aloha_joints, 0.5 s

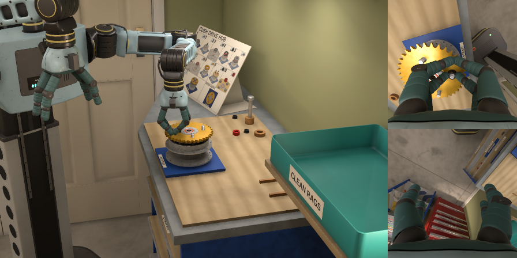R joints 132 17 -126 50 -47 102 114, 560 -192 372, 0 0 -100, 0 100 0, 112, tips 19 -66 131, 19 66 131, -19 66 131, -19 -66 131. L joints 77 62 -74 117 -94 93 -81, 435 230 134, 4 -5 -100, -71 -71 0, 0, tips 18 8 126, 19 -3 124, -19 -14 130, -19 13 130. Torso joints 717. Base. Camera 1507 -717 785, -66 63 -41, 69 72 0
[1.346, 1.086, -1.286, 2.037, -1.634, 1.631, -1.422, 0.00, 0.018, 0.008, 0.126, 0.019, -0.003, 0.124, -0.019, -0.014, 0.130, -0.019, 0.013, 0.130, 2.304, 0.294, -2.199, 0.864, -0.819, 1.775, 1.992, 1.00, 0.019, -0.066, 0.131, 0.019, 0.066, 0.131, -0.019, 0.066, 0.131, -0.019, -0.066, 0.131, 0.717, 0.000, 0.000, 0.000]

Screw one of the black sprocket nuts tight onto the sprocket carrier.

[1.338, 1.095, -1.281, 2.045, -1.618, 1.621, -1.708, 0.00, 0.018, -0.009, 0.116, 0.019, 0.019, 0.105, -0.019, 0.023, 0.105, -0.019, -0.024, 0.104, 2.303, 0.292, -2.199, 0.861, -0.819, 1.776, 1.992, 1.00, 0.019, -0.066, 0.131, 0.019, 0.066, 0.131, -0.019, 0.066, 0.131, -0.019, -0.066, 0.131, 0.717, 0.000, 0.000, 0.000]
